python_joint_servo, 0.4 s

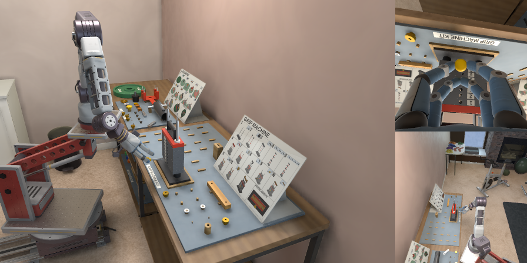R joints 65 34 116 61 49 123, 638 -383 133, 61 27 -75, -50 86 -10, 19, tips 18 -18 146, 18 17 146, -18 4 146, -18 -7 146. Torso joints 418. Base. Camera 830 -1467 798, 2 90 -44, 100 0 4
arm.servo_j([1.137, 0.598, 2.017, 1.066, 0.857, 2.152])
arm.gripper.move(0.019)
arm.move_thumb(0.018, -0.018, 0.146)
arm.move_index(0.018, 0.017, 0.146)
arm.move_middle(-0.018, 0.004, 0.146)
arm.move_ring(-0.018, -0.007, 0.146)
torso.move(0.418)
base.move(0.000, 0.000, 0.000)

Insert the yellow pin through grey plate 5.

arm.servo_j([1.122, 0.588, 2.061, 1.134, 0.857, 2.251])
arm.gripper.move(0.004)
arm.move_thumb(0.018, -0.011, 0.144)
arm.move_index(0.018, 0.008, 0.143)
arm.move_middle(-0.018, -0.004, 0.142)
arm.move_ring(-0.018, 0.000, 0.143)
